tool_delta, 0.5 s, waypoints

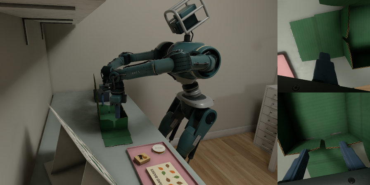R -191 449 1181, 0 100 -2, -95 -1 -30, 63. L -101 414 899, -1 100 2, 14 -2 99, 0. Base. Camera 532, 0 30 95, 100 -2 0

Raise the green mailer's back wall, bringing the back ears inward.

R498501515503500500502 L469400528501498469501 B500500500
